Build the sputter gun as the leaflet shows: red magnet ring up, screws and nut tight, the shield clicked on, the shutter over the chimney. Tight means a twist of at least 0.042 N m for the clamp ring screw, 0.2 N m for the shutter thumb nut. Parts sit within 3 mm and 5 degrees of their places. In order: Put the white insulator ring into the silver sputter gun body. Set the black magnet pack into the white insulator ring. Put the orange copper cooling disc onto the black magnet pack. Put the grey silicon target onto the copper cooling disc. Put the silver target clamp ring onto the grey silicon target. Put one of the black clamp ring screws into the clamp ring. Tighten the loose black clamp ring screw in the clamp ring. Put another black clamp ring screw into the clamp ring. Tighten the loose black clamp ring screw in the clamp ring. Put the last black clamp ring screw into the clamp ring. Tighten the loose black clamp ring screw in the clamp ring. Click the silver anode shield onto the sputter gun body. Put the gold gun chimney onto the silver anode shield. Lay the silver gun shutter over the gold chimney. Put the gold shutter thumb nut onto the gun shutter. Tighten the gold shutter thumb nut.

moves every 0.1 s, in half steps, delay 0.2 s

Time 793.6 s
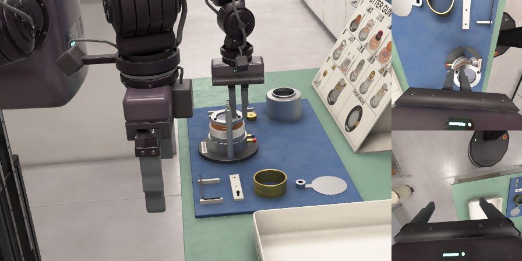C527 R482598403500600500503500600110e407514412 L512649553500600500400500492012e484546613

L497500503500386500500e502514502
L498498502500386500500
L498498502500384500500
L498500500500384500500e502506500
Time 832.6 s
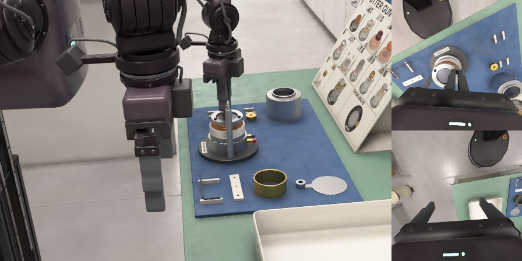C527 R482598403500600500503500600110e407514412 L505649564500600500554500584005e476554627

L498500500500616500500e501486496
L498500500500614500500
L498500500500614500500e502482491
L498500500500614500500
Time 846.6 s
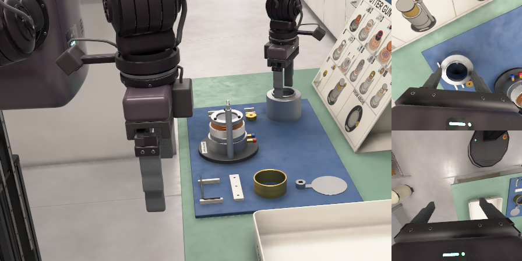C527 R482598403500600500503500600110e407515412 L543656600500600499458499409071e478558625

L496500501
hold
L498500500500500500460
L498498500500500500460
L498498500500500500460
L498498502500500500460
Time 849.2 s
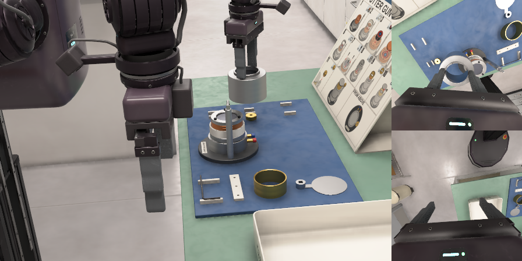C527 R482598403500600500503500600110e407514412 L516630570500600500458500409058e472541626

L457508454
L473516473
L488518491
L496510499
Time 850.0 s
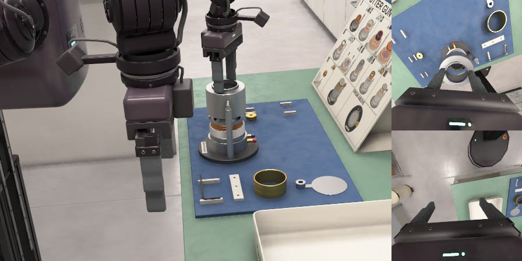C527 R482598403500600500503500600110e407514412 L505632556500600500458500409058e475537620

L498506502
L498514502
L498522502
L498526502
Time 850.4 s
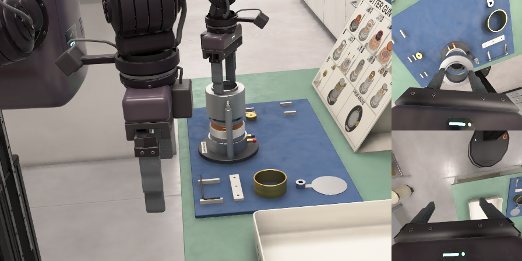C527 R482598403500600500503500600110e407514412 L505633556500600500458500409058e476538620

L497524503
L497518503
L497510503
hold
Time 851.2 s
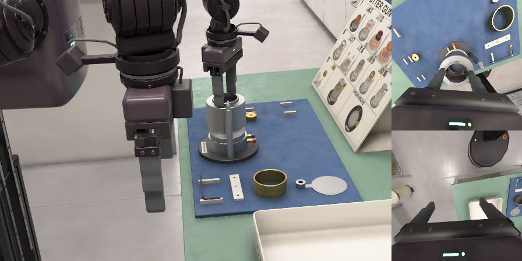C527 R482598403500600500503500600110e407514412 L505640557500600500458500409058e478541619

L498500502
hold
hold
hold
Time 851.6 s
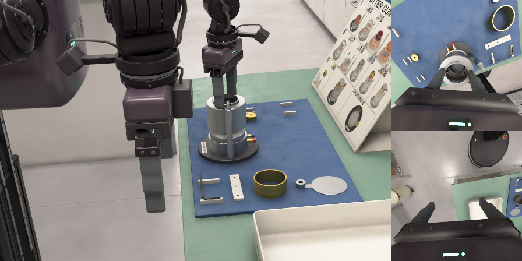C527 R482598403500600500503500600110e407514412 L505640556500600500458500409058e478542619

L497506503
L497514503
L498520502
L498522502
L498520500
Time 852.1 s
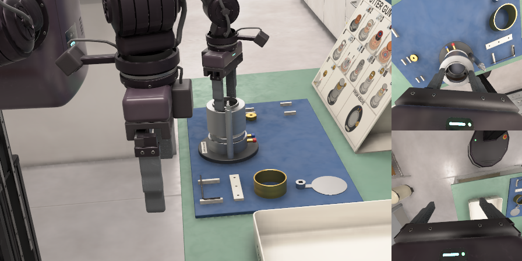C527 R482598403500600500503500600110e407514412 L505643557500600500458500409058e478542619

L498514500
L498512502
L497516503
L497520503
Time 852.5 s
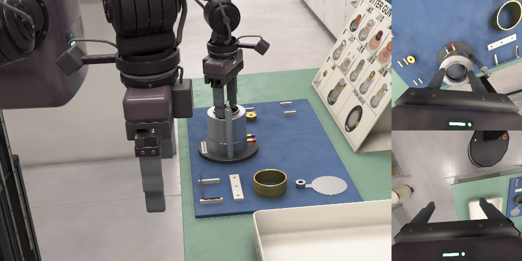C527 R482598403500600500503500600110e407514412 L505647556500600500458500409058e480545618

L497524503
hold
hold
L497516503
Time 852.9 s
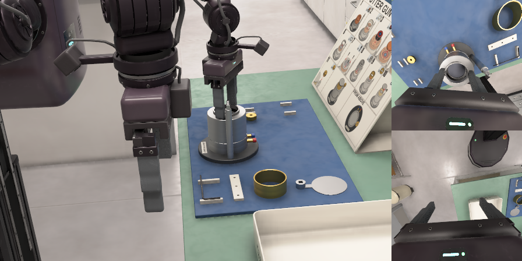C527 R481598403500600500503500600110e408514412 L505647556500600500458500409058e480545618

L497510503
L497504503e500496498
L497498503
L496496501
L496492501
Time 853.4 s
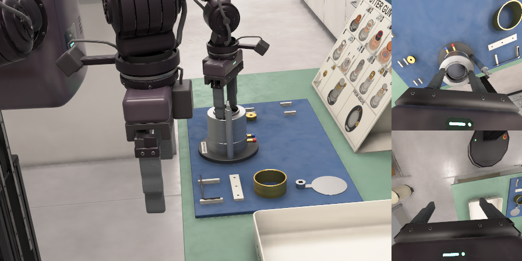C527 R482598403500600500503500600110e408514412 L505647557500600500458500409058e480544618

hold
hold
L496494501498500500520
hold
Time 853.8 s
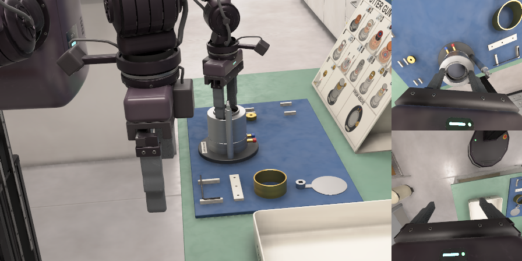C527 R482598403500600500503500600110e407514412 L505647557500600500458500409058e480544618

hold
hold
hold
hold
hold
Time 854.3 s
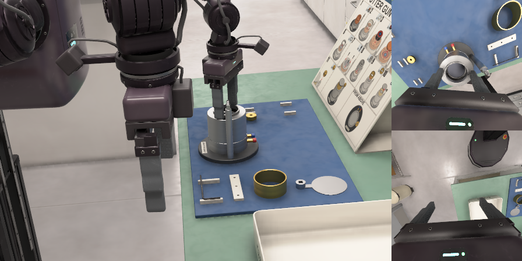C527 R482598403500600500503500600110e407514412 L505646556500600500457500409074e480544618

L501500504
L498492502
L497480503
L497460503
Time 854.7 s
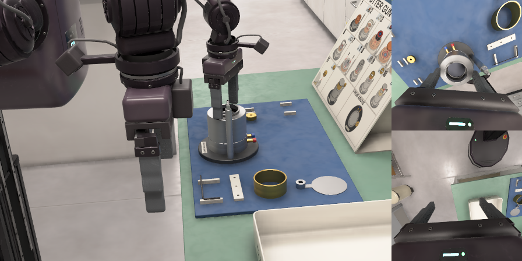C527 R482598403500600500503500600110e407514412 L505646556500600499458499409078e479544619

L498436500
L501428494
L506438482
L513466466e512476464
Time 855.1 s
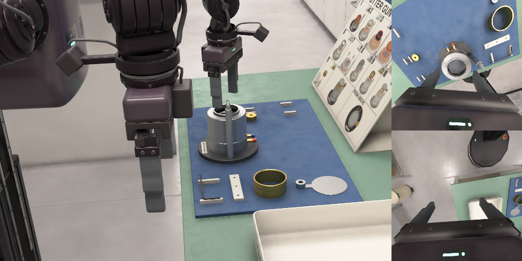C527 R482598403500600500503500600110e407514412 L505637556500600499458499409078e477540620

L520500450502498500500
L525528437
L529550428
L531560427
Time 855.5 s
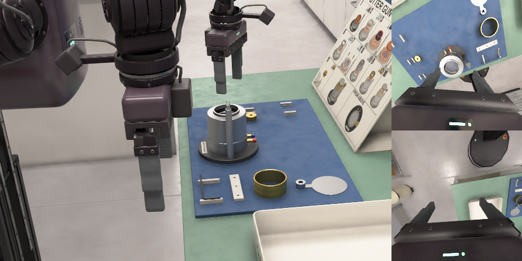C527 R482598403500600500503500600110e407514412 L508630549500600500458500409078e479536613

L529562428500498498500
L528562426
L528562426
L529558430
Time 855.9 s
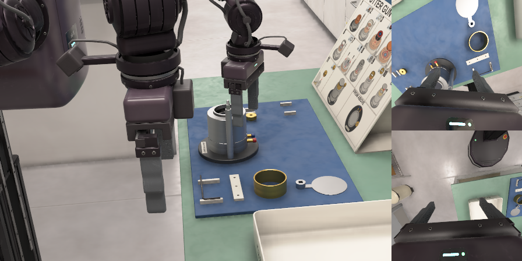C527 R482598402500600500503500600110e407514412 L516642532500600500459500409078e490543595

L526554435498498498500
L521542448
L513528468
L507514486
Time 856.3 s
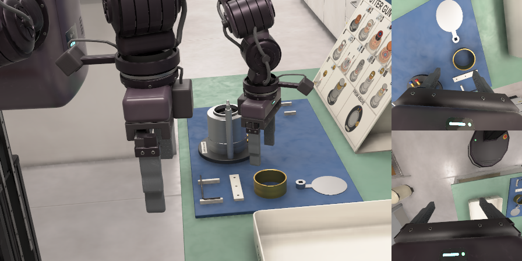C527 R482598402500600500503500600110e407514412 L522656516500600500460500408078e495553577

hold
L498498502
L498498502500500500500
hold
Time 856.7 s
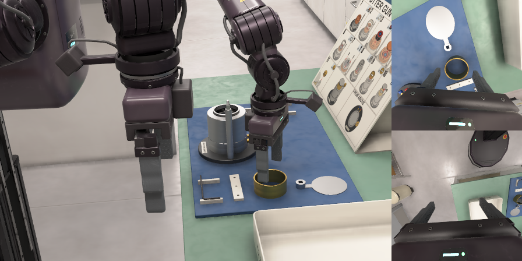C527 R482598403500600500503500600110e407514412 L525660511500600500460500408078e495556571

hold
L496508501
L496518501
L498526502e500514482
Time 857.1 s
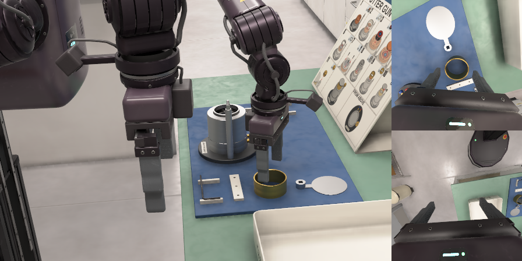C527 R482598402500600500503500600110e407514412 L525660511500600500460500408078e495556571

L498528502
L498524502
L497518503
hold
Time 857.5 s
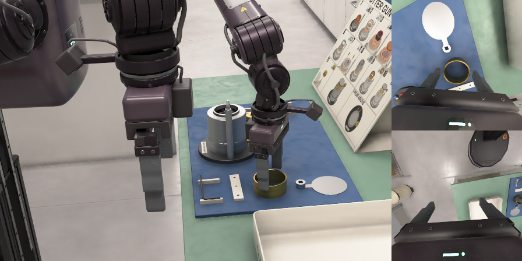C527 R482598403500600500503500600110e407514411 L525665511500600500460500408078e495559569

L498500502
hold
hold
L497500503500500500460
L497500503500500500460
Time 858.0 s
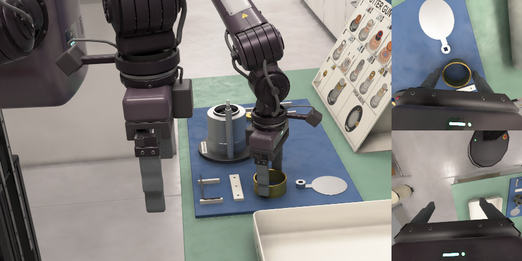C527 R482598403500600500503500600110e407514411 L525668511500600500460500408078e495560569

L498498502500500500460
hold
L498498502500500500460
L497498503500500500490
L497498503500500500490
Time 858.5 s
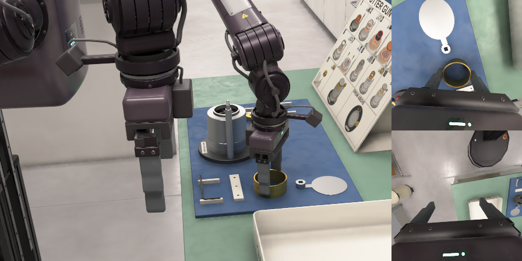C527 R482598403500600500503500600110e407514411 L525668511500600500460500408066e495560569

L498498502500500500490
L498496502
L498488502
L499476506
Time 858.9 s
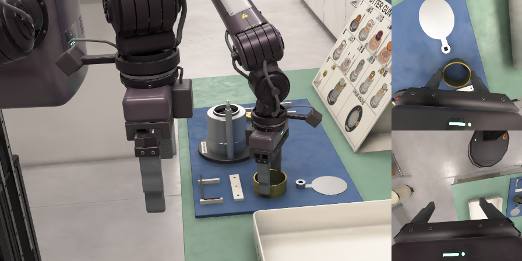C527 R482598403500600500503500600110e407514411 L525668511500600500460500408066e495560569

L502460526
L507446548
L513438565
L514436579
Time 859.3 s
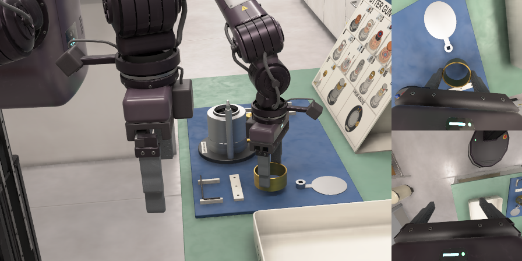C527 R482598402500600500503500600110e407514411 L525663513500600500460500408066e495557572

L507434585
L498432582
L483430578e470454568
L469430573e464454568
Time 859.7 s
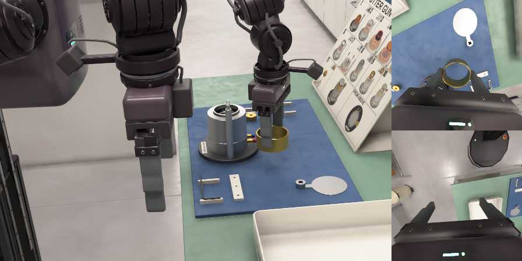C527 R482598403500600500503500600110e407514411 L528649529500600500460500408066e493547588

L453432566e460460568
L441434558e457466565
L433444550e456474559
L434460544
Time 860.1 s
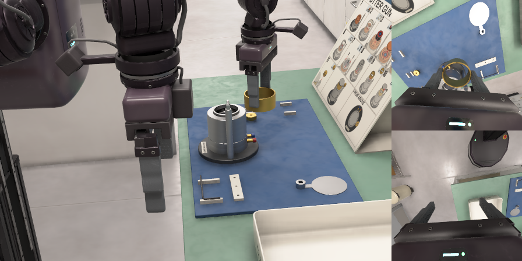C527 R482598403500600500503500600110e407514412 L522633545500600500460500408066e484537605

L446490535
L461522525
L477552515
L489568507
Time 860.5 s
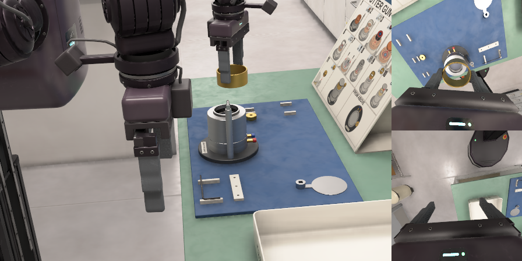C527 R481598403500600500503500600110e407515412 L508625555500600500460500408066e475534618

L495556503
L497534503
L497514503
hold
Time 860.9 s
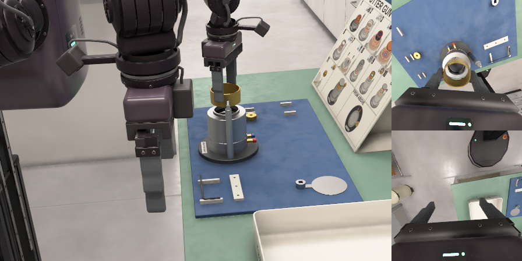C527 R482598403500600500503500600110e407515412 L505637556499600500460500408066e477540619

hold
hold
L500504502
L498506502
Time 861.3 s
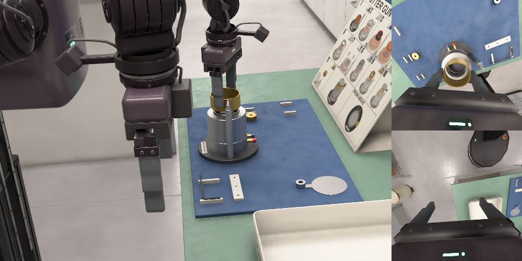C527 R482598403500600500503500600110e407515412 L505640556500600500460500408066e478541619

L498506502500500498500
L498506502
L496504501
hold
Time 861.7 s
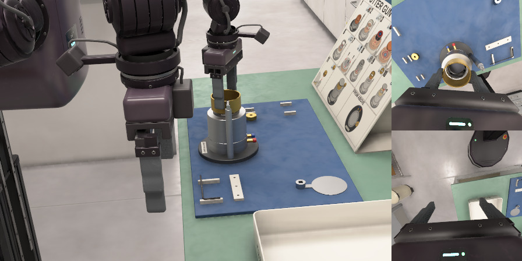C527 R482598403500600500503500600110e407515412 L505641556500600500460500408066e478541619

L498502502
hold
L498504502
L498504502e503496495
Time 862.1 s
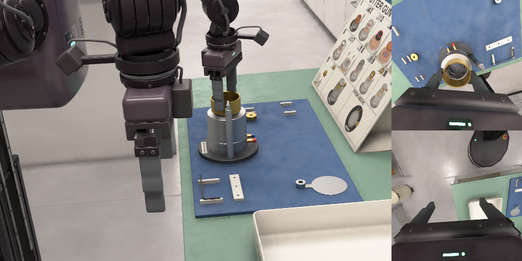C527 R482598403500600500503500600110e407515412 L505642556501600500460500408066e478542619

L497504503
L498504500
hold
L498500502
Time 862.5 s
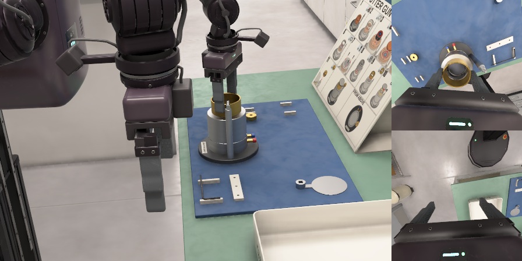C527 R482598403500600500503500600110e407514412 L505643557500600500460500408066e479541618

hold
hold
L498500502500500500510
L498500502500500500508
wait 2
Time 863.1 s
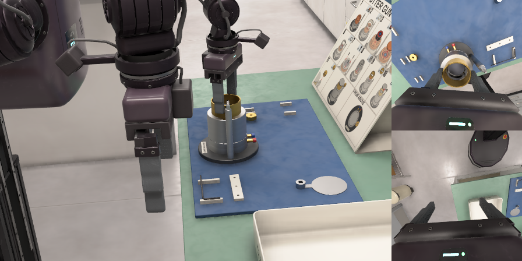C527 R482598403500600500503500600110e407514412 L505643556500600500460500408066e479542618

hold
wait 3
L497492503
L497482503
L498468500
